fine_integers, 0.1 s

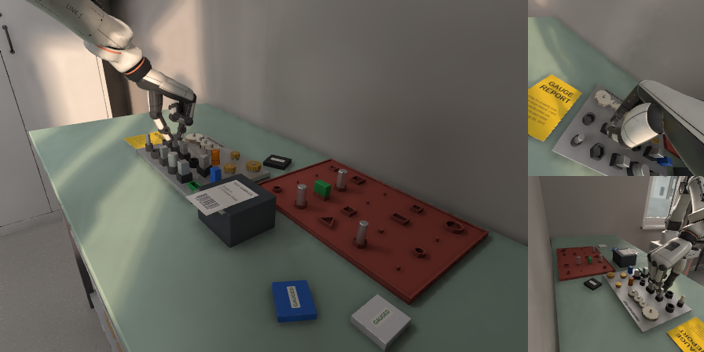R 627 496 68, 1 0 -100, 100 -3 1, 0, tips 22 51 176, 23 78 178, 9 64 89, -14 61 79, -31 59 72. Base. Camera 278 -319 394, 57 68 -46, 78 -63 3
62746,49559,6817,22467,21886,86,0,2167,5074,17611,2294,7842,17785,943,6409,8907,-1424,6084,7934,-3115,5941,7219,0,0,0

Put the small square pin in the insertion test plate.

62790,49578,6279,22466,21883,116,0,2411,6469,17205,2485,6525,17328,938,6400,8878,-1474,6058,7930,-3059,5936,7233,1,10,-1
